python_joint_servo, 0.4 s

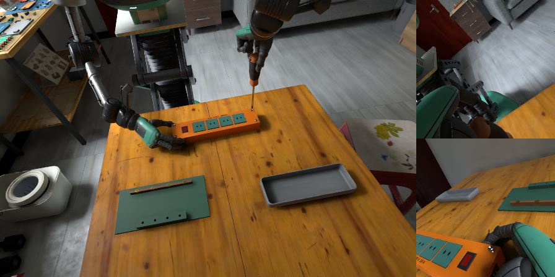R joints 15 13 -27 86 69 -42 4, 468 48 704, -20 81 -55, 97 24 0, 68, tips 15 6 124, 24 90 125, 7 88 125, -10 43 56, -22 42 51. L joints 114 51 -119 83 122 -109 -150, 435 315 901, -6 -1 -100, 100 3 -6, 24, tips 14 -27 124, 23 -65 125, 6 -67 126, -10 -43 56, -21 -38 54. Torso joints 219. Base. Camera 961 143 1237, -64 0 -77, 13 99 -10
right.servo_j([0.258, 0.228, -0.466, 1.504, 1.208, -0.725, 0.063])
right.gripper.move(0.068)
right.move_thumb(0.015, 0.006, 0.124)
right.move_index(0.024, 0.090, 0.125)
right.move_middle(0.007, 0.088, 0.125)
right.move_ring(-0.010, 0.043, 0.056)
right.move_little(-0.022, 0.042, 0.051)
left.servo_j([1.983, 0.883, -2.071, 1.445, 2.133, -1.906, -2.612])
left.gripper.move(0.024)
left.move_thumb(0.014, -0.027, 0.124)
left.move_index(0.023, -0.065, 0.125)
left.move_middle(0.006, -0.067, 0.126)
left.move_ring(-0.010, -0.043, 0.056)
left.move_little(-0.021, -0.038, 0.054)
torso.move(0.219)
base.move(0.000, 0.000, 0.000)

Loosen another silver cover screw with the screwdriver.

right.servo_j([0.258, 0.229, -0.466, 1.506, 1.208, -0.726, 0.064])
right.gripper.move(0.053)
right.move_thumb(0.018, 0.036, 0.121)
right.move_index(0.022, 0.074, 0.125)
right.move_middle(0.006, 0.072, 0.122)
right.move_ring(-0.010, 0.042, 0.056)
right.move_little(-0.021, 0.041, 0.051)
left.servo_j([1.981, 0.891, -2.069, 1.454, 2.129, -1.903, -2.628])
left.gripper.move(0.009)
left.move_thumb(0.017, -0.054, 0.115)
left.move_index(0.022, -0.054, 0.121)
left.move_middle(0.006, -0.052, 0.120)
left.move_ring(-0.011, -0.043, 0.055)
left.move_little(-0.020, -0.038, 0.054)
